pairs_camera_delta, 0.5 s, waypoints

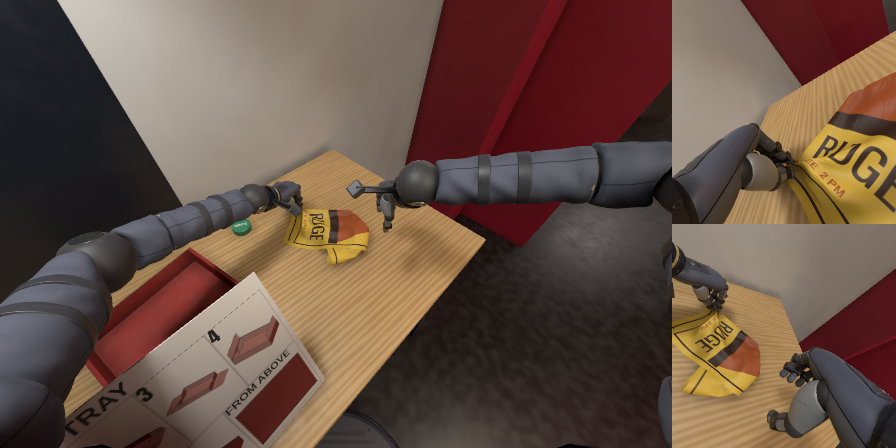R 117 -16 650, 0 66 76, -3 -75 66, 50, tips 15 15 124, 21 79 125, 4 79 125, -13 80 122, -27 82 110. L -125 -53 848, 10 46 88, -38 84 -39, 0, tips 16 -41 125, 24 -54 127, 4 -51 125, -12 -47 122, -28 -49 109. Base. Head 0 49. Camera 1441, 0 -66 -75

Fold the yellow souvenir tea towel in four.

R: position x=-11 y=-3 z=+7 rotation rx=+0.0 ry=+0.5 rz=+0.6 grip=-9 thumb thumb_x=+1 thumb_y=+7 thumb_z=-1 index index_x=+0 index_y=-6 index_z=+0 middle middle_x=+0 middle_y=-5 middle_z=-1 ring ring_x=+0 ring_y=-5 ring_z=+0 little little_x=+0 little_y=-4 little_z=+0 | L: position x=+0 y=-1 z=-2 grip=+43 thumb thumb_x=-1 thumb_y=+23 thumb_z=-1 index index_x=-3 index_y=-21 index_z=-2 middle middle_x=+0 middle_y=-22 middle_z=+0 ring ring_x=+0 ring_y=-25 ring_z=+0 little little_x=+0 little_y=-26 little_z=+1 | base forward=+0 left=+0 turn_left=+0.0 | head pan=+0.0 tilt=+0.2
